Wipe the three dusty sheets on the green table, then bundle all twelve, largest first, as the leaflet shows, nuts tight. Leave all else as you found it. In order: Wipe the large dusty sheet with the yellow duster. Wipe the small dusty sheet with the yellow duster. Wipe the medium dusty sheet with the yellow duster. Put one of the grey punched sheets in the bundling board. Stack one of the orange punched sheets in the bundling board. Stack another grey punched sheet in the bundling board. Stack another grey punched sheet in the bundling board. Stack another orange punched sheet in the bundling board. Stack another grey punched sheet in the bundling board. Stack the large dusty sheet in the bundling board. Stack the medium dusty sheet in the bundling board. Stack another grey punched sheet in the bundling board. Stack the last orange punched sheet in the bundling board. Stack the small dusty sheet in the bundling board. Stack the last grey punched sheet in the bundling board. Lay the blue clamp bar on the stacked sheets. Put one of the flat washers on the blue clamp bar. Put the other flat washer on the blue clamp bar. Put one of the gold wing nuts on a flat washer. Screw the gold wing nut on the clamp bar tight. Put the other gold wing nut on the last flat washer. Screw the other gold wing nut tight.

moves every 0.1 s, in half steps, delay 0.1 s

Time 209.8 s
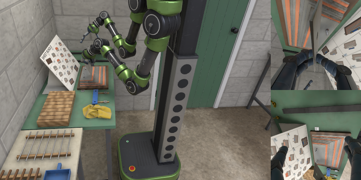C535 R419652630480594474596525514126t500425645i512574647m488574646e494647589 L427660559477579557407500462000t500506644i512494646m488494646e511647477

L487536557502534500500
L492556543502522500500
L494568529
L497556514500504502500
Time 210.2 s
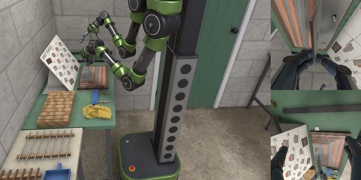C535 R419652630480594474596525514126t500425645i512574647m488574646e494647589 L425665572492579561401500486000t500506644i512494646m488494646e506645482

L500534504
hold
L502502498
hold
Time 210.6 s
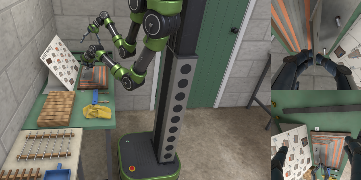C535 R419652630479594474596525514126t500425645i512574647m488574646e494647589 L424673574492579561401500488000t500506644i512494646m488494646e506645482

hold
L498502500503506492500
L496508500505510484500
L490514501506514475500
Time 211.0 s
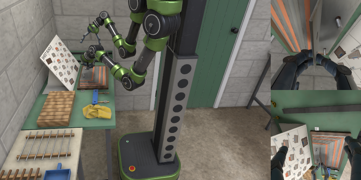C535 R419652630479594474596525514126t500425645i512574647m488574646e494647589 L424673575494579561401501489000t500506644i512494646m488494646e506645482

L488514501505514469500
L482510497505506463500
L480506496503496462500t500472481i500528483m500526485
L475506494499486462500
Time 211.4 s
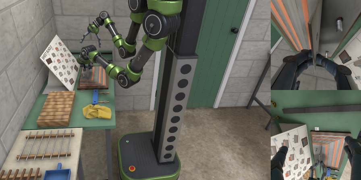C535 R419652630479594474596525514126t500425645i512574647m488574646e494647589 L422676575511576564402518496000t500506644i512494646m488494646e499641484

L473508494495478464500
L474510496491474469500
L478512496488472473500
L482512497484474479500
